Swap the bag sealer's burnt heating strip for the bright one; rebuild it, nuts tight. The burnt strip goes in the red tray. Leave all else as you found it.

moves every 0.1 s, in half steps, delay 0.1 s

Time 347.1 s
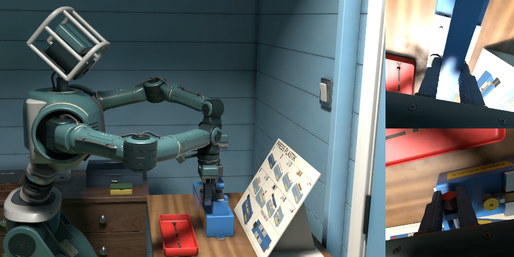C512 R512646638499600500488500599020e466590578 L516633689498600499599502511025e466572744

R463500495 L496510502499500516500
R465500495 L496508502499500512500
R474500496 L498506502499500508500
R484500499 L500500500498500504500
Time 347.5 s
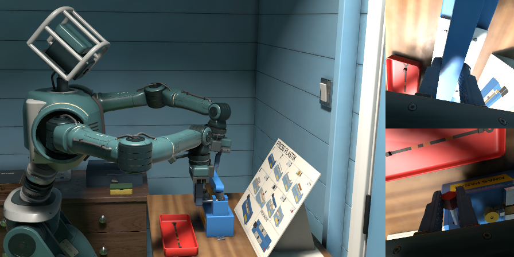C512 R504646637499600500488500599020e462590574 L516636690485599497598515511025e467576740

R492500499 L500498500500500502500
hold
hold
hold
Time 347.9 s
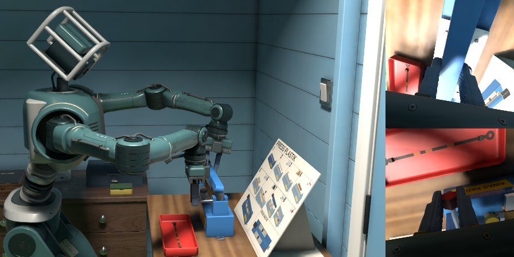C512 R502646637499600500488500599020e461590573 L516636690483599497598517511025e467577739

L500506500
L500512500
L500512500
L500506500
L502500502
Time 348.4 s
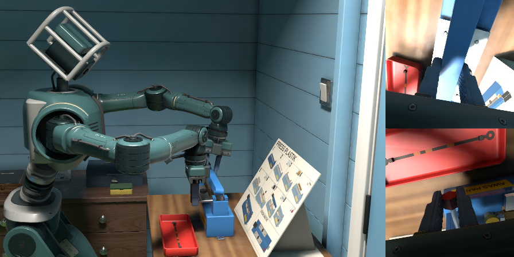C512 R502646637499600500488500599020e461590573 L516638690483599497598517511025e468578739

L506498501
L508500501
L506502499
L504504500501500492500
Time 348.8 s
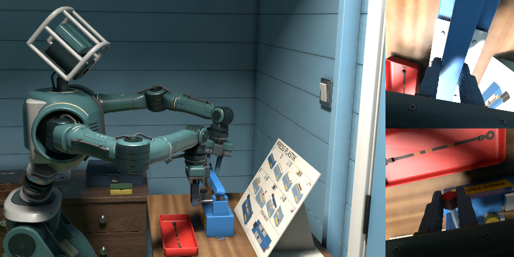C512 R502646637499600500488500599020e462590573 L517639690483599497598517511025e468579738

L502506500503498484500
L500506502502498482500e498480526
L498510500503498484500
L498512498501498486500
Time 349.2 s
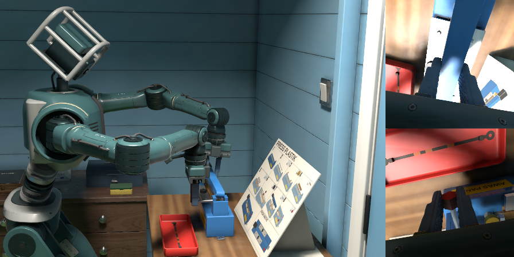C512 R502646637499600500488500599020e461590573 L517641690492600498599508510025e467577742

L496512496501500490500
L498510496
L499508492500500498500
L501508492
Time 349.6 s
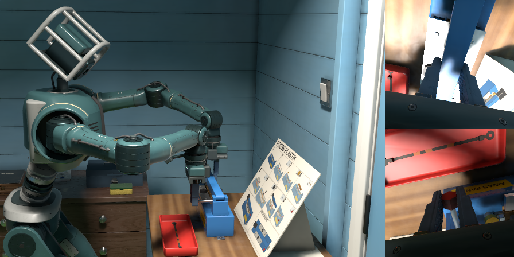C512 R502646637499600500488500599020e462590573 L516644690500600499599500511025e467576744

L500506496
hold
hold
L500498500500500500500
hold
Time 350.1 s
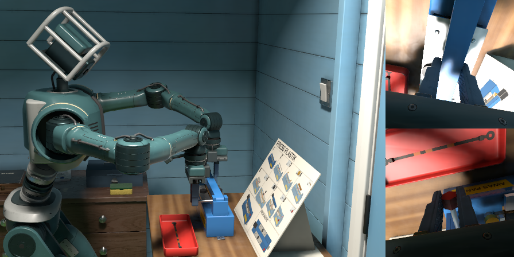C512 R502646637499600500488500599020e462590573 L517645689501600500599499511025e467577743

hold
hold
L500500500500500500517
hold
hold
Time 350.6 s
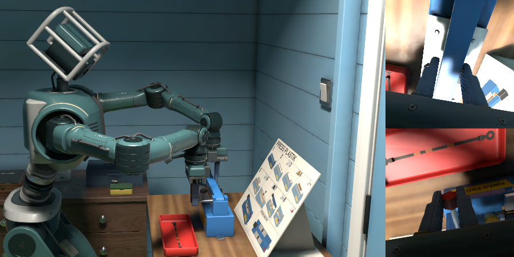C512 R502646637499600500488500599020e462590573 L517645689501600500599499511035e467577743

hold
hold
R504500502
R508500501
R510500501
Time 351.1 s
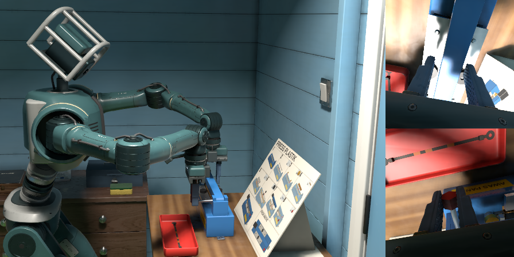C512 R502646637499600500488500599020e462590574 L517645689501600500599499511042e467577743

R510500501
R510500501
R510500501
R510500503
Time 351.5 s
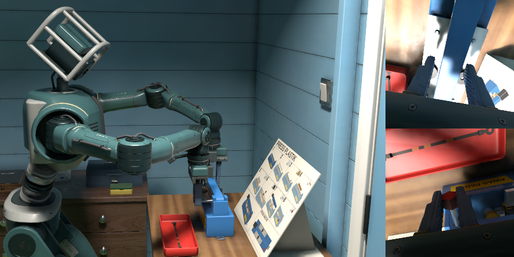C512 R504646637499600500488500599020e463590575 L517645689501600500599499511042e467577743

R510500501
R510500501
R510500501
R510500501
